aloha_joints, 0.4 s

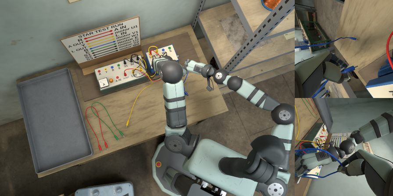R joints 112 -12 73 76 10 -3 -102, 451 318 1155, 47 45 -76, -35 89 30, 0, tips 12 35 105, 14 42 105, 5 37 53, -9 36 47. L joints 135 26 -30 105 -46 -22 -150, 477 342 997, 66 1 -75, 36 87 33, 9, tips 13 -24 104, 13 -55 105, 5 -36 62, -8 -34 55. Torso joints 813. Base. Camera -44 301 2268, 21 11 -97, 44 -90 0
[2.349, 0.449, -0.518, 1.828, -0.800, -0.387, -2.617, 0.12, 0.013, -0.024, 0.104, 0.013, -0.055, 0.105, 0.005, -0.036, 0.062, -0.008, -0.034, 0.055, 1.951, -0.213, 1.266, 1.333, 0.175, -0.048, -1.789, 0.00, 0.012, 0.035, 0.105, 0.014, 0.042, 0.105, 0.005, 0.037, 0.053, -0.009, 0.036, 0.047, 0.813, 0.000, 0.000, 0.000]

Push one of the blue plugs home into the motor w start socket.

[2.349, 0.448, -0.517, 1.831, -0.800, -0.386, -2.617, 0.03, 0.013, -0.029, 0.104, 0.013, -0.049, 0.105, 0.005, -0.036, 0.063, -0.008, -0.034, 0.055, 1.951, -0.213, 1.266, 1.333, 0.175, -0.048, -1.789, 0.00, 0.015, 0.051, 0.099, 0.017, 0.028, 0.099, 0.005, 0.037, 0.053, -0.008, 0.035, 0.047, 0.813, 0.000, 0.000, 0.000]
